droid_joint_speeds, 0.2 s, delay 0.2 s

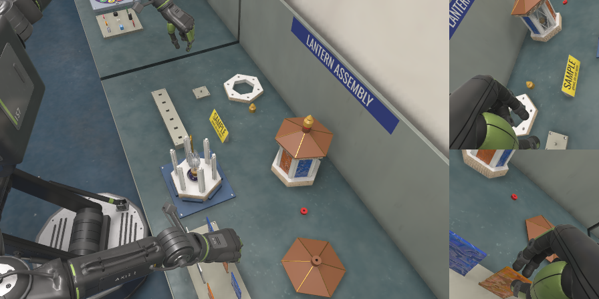R joints 82 61 -104 83 81 -28 10, 575 -345 878, 6 2 -100, 95 32 7, 9, tips 15 35 125, 24 59 125, 6 59 125, -10 40 66, -21 39 60. L joints 105 74 -108 102 96 -49 -4, 500 339 1012, 0 0 -100, -87 50 0, 12, tips 15 -27 125, 15 -66 125, 6 -43 74, -10 -40 66, -22 -39 59. Torso joints 446. Base. Camera 547 -664 1731, 6 60 -80, 100 -10 0

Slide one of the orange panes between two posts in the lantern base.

[0.00, 0.00, 0.00, 0.00, 0.00, 0.00, 0.00, 1.00, 0.000, 0.015, 0.001, 0.000, -0.016, 0.001, 0.000, -0.016, 0.001, 0.000, 0.000, 0.000, 0.000, 0.000, 0.000, 0.00, 0.00, 0.00, 0.00, 0.00, 0.00, 0.00, 0.87, 0.000, 0.000, 0.000, 0.000, 0.000, 0.000, 0.000, 0.000, 0.000, 0.000, 0.000, 0.000, 0.000, 0.000, 0.000, 0.000, 0.000, 0.000, 0.00]
